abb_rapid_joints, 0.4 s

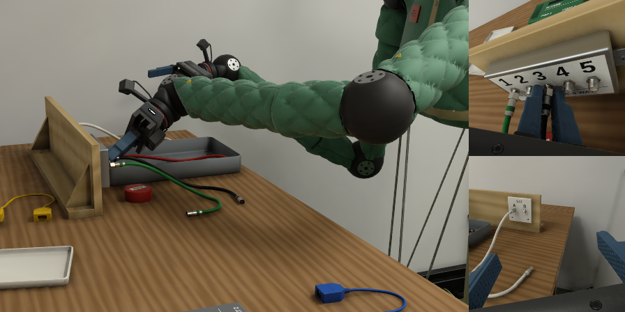R joints 1 16 14 125 57 -49 136, 725 -349 135, 91 41 -7, 41 -87 26, 110. L joints 68 37 -84 101 10 -96 -128, 905 219 81, 72 51 -47, 13 -77 -63, 12. Torso joints 642. Camera 978 1631 452, -21 -94 -25, -98 22 0
T_ROB_R: MoveAbsJ [1.0,15.8,14.4,124.6,56.8,-48.8,135.7], vmax, fine, tool0;
T_ROB_R: g_MoveTo 110.0;
T_ROB_L: MoveAbsJ [68.4,37.4,-83.7,101.0,10.3,-95.7,-127.9], vmax, fine, tool0;
T_ROB_L: g_MoveTo 11.7;
Set_torso [642.0];

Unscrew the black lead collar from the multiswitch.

T_ROB_R: MoveAbsJ [1.1,15.8,14.3,124.4,56.7,-48.8,135.7], vmax, fine, tool0;
T_ROB_L: MoveAbsJ [55.0,45.8,-64.6,106.3,20.1,-64.3,-99.7], vmax, fine, tool0;
T_ROB_L: g_MoveTo 0.0;
